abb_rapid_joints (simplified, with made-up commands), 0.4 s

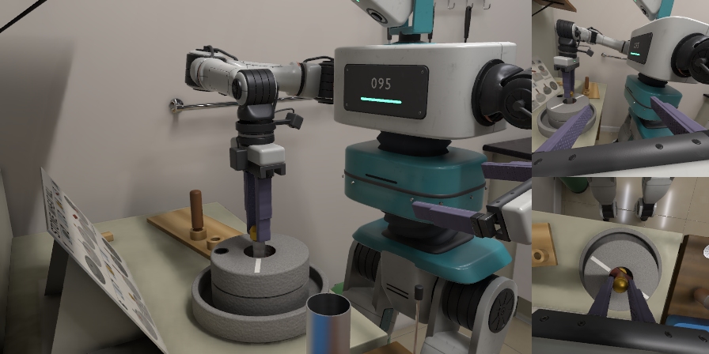R joints 99 22 -96 104 -83 86 -90, 409 -51 153, 0 -1 -100, 17 99 -1, 31. L joints -12 52 26 115 -38 103 -51, 246 236 265, -25 -95 -17, -93 19 30, 128. Torso joints 384. Base. Camera 858 605 476, -56 -78 -27, -81 59 -3
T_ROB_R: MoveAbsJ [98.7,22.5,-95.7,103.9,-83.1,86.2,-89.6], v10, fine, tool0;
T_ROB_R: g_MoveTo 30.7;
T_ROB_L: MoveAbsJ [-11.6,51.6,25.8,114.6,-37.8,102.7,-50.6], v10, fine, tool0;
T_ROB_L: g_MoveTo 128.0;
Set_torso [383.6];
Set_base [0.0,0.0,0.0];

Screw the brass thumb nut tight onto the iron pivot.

T_ROB_R: MoveAbsJ [99.4,22.5,-96.7,103.9,-82.4,85.0,-40.3], v10, fine, tool0;
T_ROB_R: g_MoveTo 0.4;
T_ROB_L: MoveAbsJ [-11.6,51.6,25.7,114.5,-37.8,102.7,-50.6], v10, fine, tool0;
